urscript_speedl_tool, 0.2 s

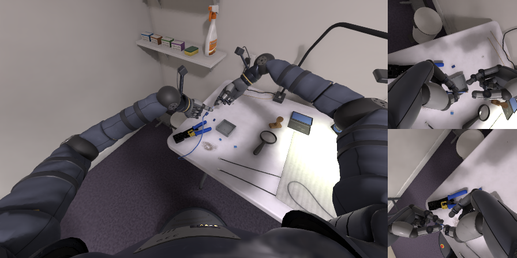R 106 377 448, -67 40 -63, -18 73 66, 8, tips 15 30 125, 15 63 126, 6 43 74, -10 40 66, -21 39 60. L 67 392 418, 91 41 8, 35 -65 -67, 0, tips 15 -39 124, 17 -51 125, 7 -45 63, -10 -43 56, -22 -42 50. Base. Head -6 52. Camera 1319, 0 78 62, 100 0 0

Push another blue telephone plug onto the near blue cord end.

speedl(in_tool([0.001, 0.002, -0.027, 0.00, 0.00, 0.00]), a=5) # right
rq_move(233) # right
set_thumb([0.000, 0.000, 0.000]) # right
set_index([0.000, 0.000, 0.000]) # right
set_middle([0.000, 0.000, 0.000]) # right
set_ring([0.000, 0.000, 0.000]) # right
set_little([0.000, 0.000, 0.000]) # right
speedl(in_tool([0.000, 0.000, 0.000, 0.00, 0.00, 0.00]), a=5) # left
rq_move(255) # left
set_thumb([0.000, 0.000, 0.000]) # left
set_index([0.000, 0.000, 0.000]) # left
set_middle([0.000, 0.000, 0.000]) # left
set_ring([0.000, 0.000, 0.000]) # left
set_little([0.000, 0.000, 0.000]) # left
set_base([0.000, 0.000, 0.00])
set_head([0.00, 0.00])
